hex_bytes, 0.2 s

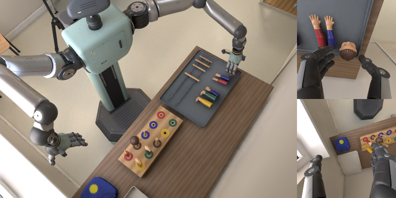R -403 991 250, 0 100 0, 77 0 64, 126, tips 0 -75 145, 23 74 147, 0 74 147, -23 74 147. L 471 1373 874, 10 98 -15, 61 6 79, 63, tips 0 41 145, 23 -40 146, 0 -40 147, -23 -40 147. Base. Camera 1454, -6 90 44, 100 6 0

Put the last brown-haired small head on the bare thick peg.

8008008008008008000008008008008008008008008008008008008008208168A78008008007E4800800800800800800800800800800800800800800800
